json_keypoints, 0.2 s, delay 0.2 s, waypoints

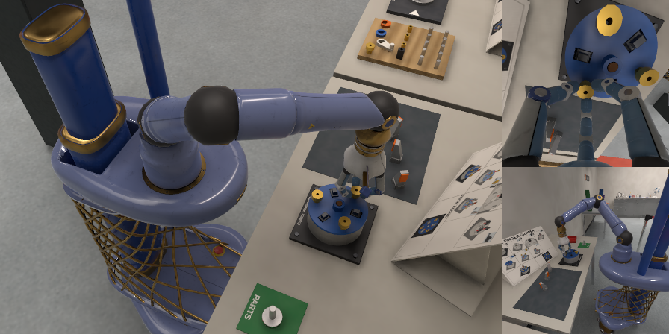R 498 89 947, 0 0 -100, -97 24 0, 21, tips 0 -18 147, 18 8 147, -14 10 146. Base. Camera 550 -569 1817, -27 56 -78, 91 42 -2
{"arm": {"points": [498.0, 89.0, 1066.8, 517.9, 84.3, 946.8, 478.0, 94.1, 946.8], "thumb": [0.0, -18.5, 146.5], "index": [17.7, 8.5, 146.8], "middle": [-14.3, 10.2, 145.8]}, "base": [0.0, 0.0, 0.000]}

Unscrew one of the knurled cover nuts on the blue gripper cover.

{"arm": {"points": [496.6, 90.5, 1066.1, 509.9, 70.2, 946.1, 483.5, 110.6, 946.1], "thumb": [0.0, -23.2, 145.9], "index": [20.4, 10.8, 146.0], "middle": [-19.2, 12.0, 145.8]}, "base": [0.2, 0.0, 0.000]}
